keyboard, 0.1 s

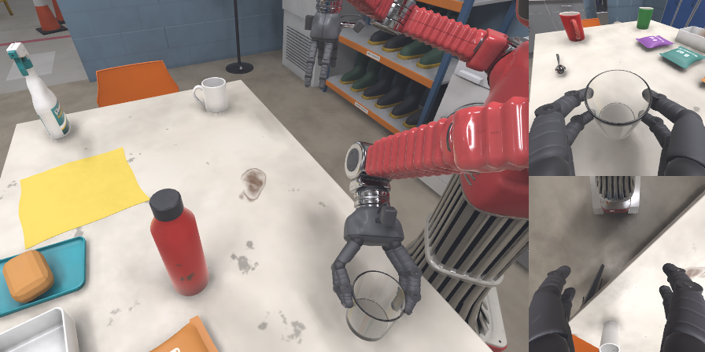R 150 336 797, 0 100 0, -35 0 -94, 126, tips 18 -74 147, 18 74 147, -18 74 147, -18 -74 147. L 171 471 227, -9 49 -87, -99 0 10, 70, tips 19 44 146, 18 -42 147, -18 -40 146, -18 42 146. Camera 532, -1 67 75, 100 1 0

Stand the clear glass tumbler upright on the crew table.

L> r1 x15 thumb 0 9 1 index 0 -15 5 middle 0 -14 5 ring 0 16 6
